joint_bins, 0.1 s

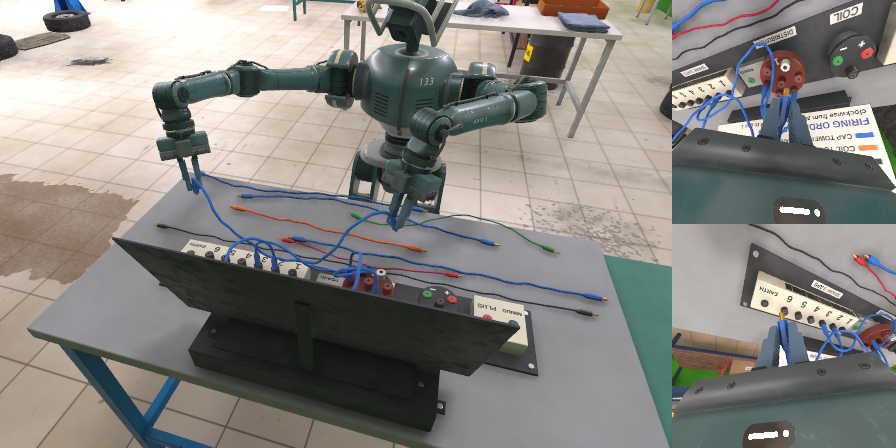R joints 104 47 -92 46 102 -88 -37, 613 -434 233, 25 19 -95, -60 80 0, 14. L joints 111 16 -104 63 107 -73 14, 621 63 239, 29 -18 -94, 52 86 0, 14. Torso joints 434. Base. Camera 1279 110 779, -73 -20 -65, -27 96 1

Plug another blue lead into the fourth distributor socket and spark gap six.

122 132 133 135 131 143 135 0 123 124 129 123 122 141 130 0 128 128 128 128
